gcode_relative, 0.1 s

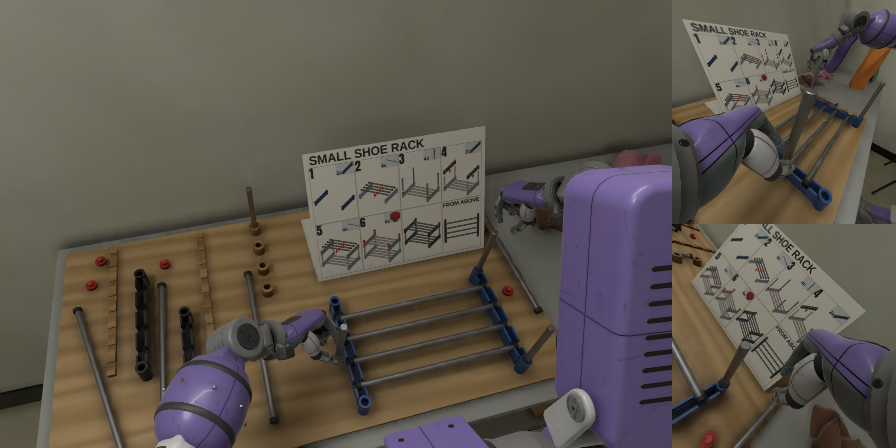R 574 -217 157, 0 0 -100, 91 42 0, 11, tips 15 28 124, 15 65 126, 7 43 74, -10 40 66. L 389 221 128, -37 -53 -76, -83 56 1, 2, tips 15 -34 124, 16 -58 125, 7 -44 67, -10 -41 60. Base. Camera 18 352 982, 60 -19 -77, -26 -96 3

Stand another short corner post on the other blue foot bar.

T1 G91 G1 X0.0 Y0.0 Z0.0 A0.0 B0.0 C0.0 S10.6
T2 G91 G1 X-19.4 Y-8.2 Z-0.8 A-0.3 B0.3 C-2.8 S0.0
